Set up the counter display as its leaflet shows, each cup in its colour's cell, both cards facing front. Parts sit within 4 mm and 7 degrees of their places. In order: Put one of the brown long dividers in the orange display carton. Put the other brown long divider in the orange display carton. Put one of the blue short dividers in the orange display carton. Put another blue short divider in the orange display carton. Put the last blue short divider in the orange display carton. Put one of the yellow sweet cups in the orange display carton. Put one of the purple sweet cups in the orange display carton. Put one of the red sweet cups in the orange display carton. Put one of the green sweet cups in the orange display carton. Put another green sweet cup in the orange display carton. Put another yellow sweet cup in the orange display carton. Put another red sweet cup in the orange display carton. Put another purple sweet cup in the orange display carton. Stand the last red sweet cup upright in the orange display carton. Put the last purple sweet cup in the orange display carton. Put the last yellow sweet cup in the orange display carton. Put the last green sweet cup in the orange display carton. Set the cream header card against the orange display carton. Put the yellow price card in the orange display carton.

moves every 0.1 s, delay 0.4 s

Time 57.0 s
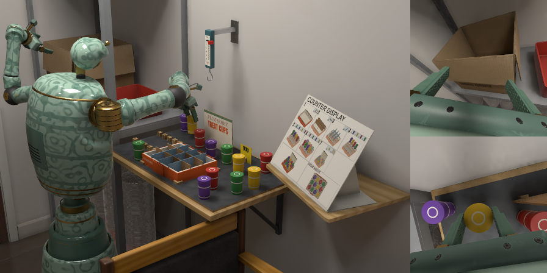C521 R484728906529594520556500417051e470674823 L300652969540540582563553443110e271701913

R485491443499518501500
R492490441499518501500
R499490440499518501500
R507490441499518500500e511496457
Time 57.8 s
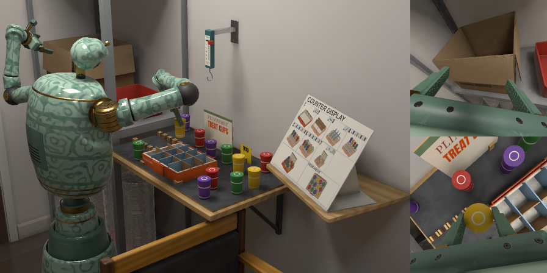C521 R473719860534594505511501401051e483665792 L300652969540540582563553443110e271701913

R507509477499507501500
R503508491
R501503497500501500500
hold
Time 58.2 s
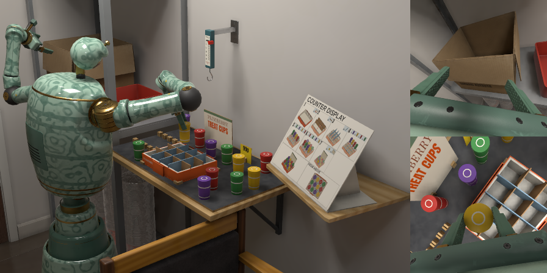C521 R479716838534594497489501401051e484664773 L300652969540540582563553443110e271701913

hold
R500517500
R500534500
R500540500
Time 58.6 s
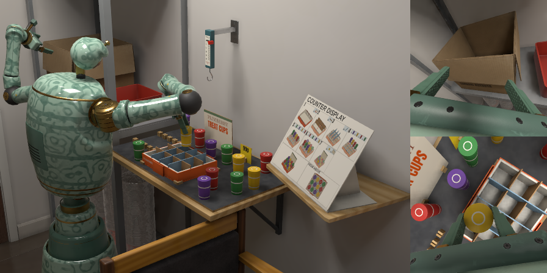C521 R480719836534594495486500401051e485665771 L300652969540540582563553443110e271701913

R500536500
R499524500
R499511500
R499503500
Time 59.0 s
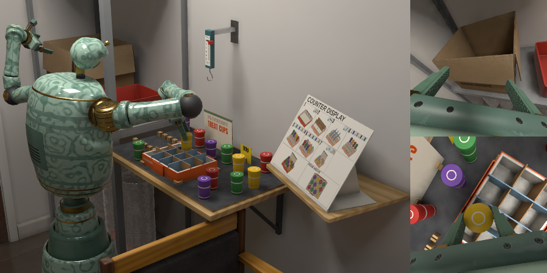C521 R480730836534594495486500401051e486671772 L300652969540540582563553443110e271701913

R500501499500500500510
hold
hold
hold
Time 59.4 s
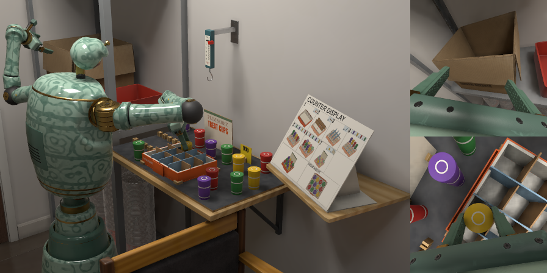C521 R480737836534594495486500401051e486675773 L300652969540540582563553443110e271701913

R499496500
R500483501
R500469504500499500500
R499469519500496498500
R498477536499492497511
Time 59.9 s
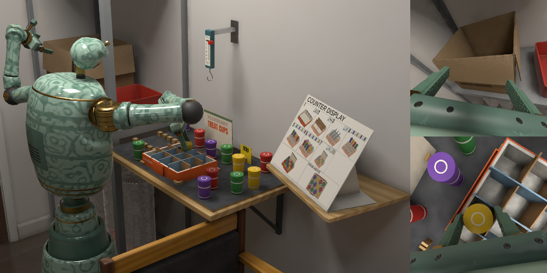C521 R480737836534594495486500401061e486675772 L300652969540540582563553443110e271701913

R498489550499488496500
R498497557500486496500e494500548
R497501559501486496500
R497502559501486495500
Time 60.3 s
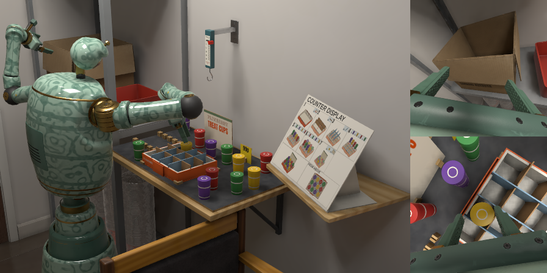C521 R480726842536593497490500400061e485668779 L300652969540540582563553444110e271701913

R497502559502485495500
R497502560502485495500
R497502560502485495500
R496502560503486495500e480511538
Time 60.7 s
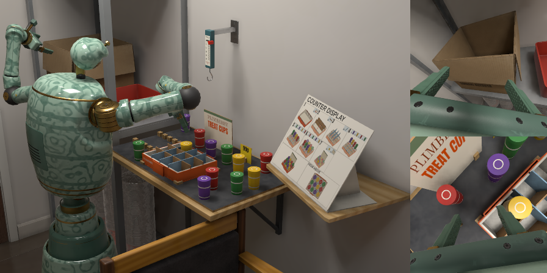C521 R479725866541591503510499400072e481668800 L300652969540540582563553443110e271701913

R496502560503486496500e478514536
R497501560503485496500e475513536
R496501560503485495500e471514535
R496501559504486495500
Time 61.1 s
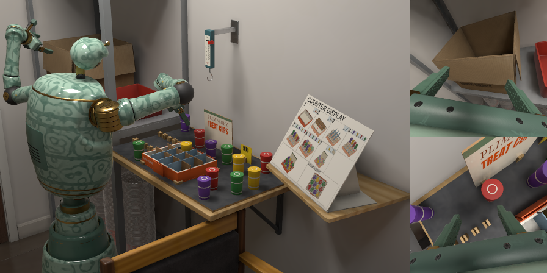C521 R478726891545588513530499405072e473670818 L300652969540540582563553443110e271701913

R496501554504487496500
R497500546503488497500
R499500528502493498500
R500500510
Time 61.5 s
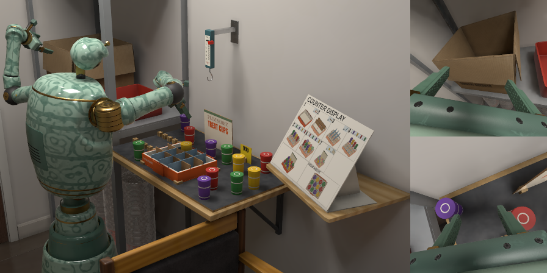C521 R477727917546585525549499413072e460676834 L300652969540540582563553444110e271701913

R501500501501499499500
hold
R501502500
R502513500
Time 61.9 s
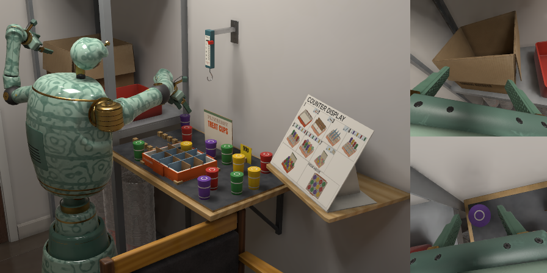C521 R476727932545583533560499420072e449679842 L300652969540540582563553443110e271701913

R502524499
R502524499
R501516499501500500500
R499509499
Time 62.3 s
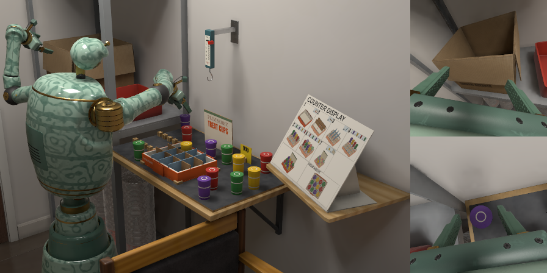C521 R476728933545583534560500420072e450680842 L300652969540540582563553443110e271701913

R500504499
hold
R500500500
R500499500500500500475
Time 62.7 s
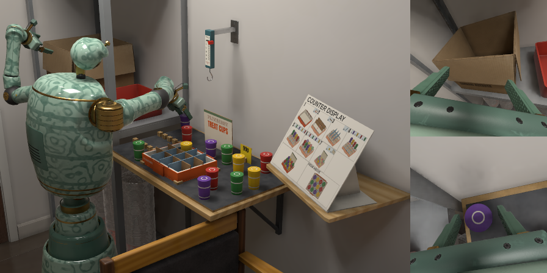C521 R477737932545583534560500420072e450685842 L300652969540540582563553443110e271701913

hold
hold
hold
R500497499
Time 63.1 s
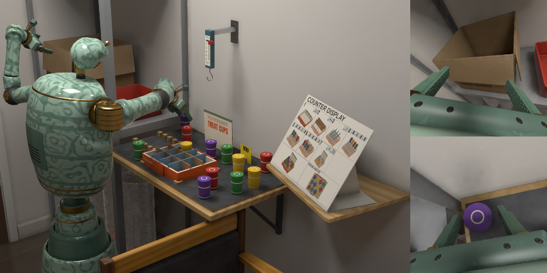C521 R477738932545583534560500420071e450685842 L300652969540540582563553443110e271701913

R499483496500501500495
R499470490500503500500
R499470473500507500500
R498479455500512500500
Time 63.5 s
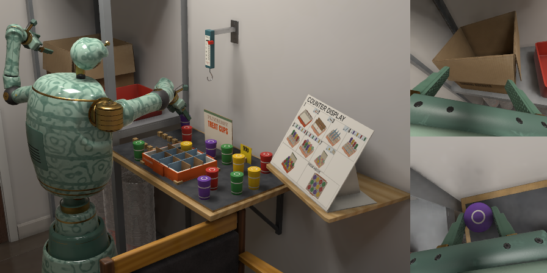C521 R477737932545583534560500420051e450685842 L300652969540540582563553443110e271701913

R498488444499515501500
R498492440499517501500
R497494439499517500500
R497494439499517500500
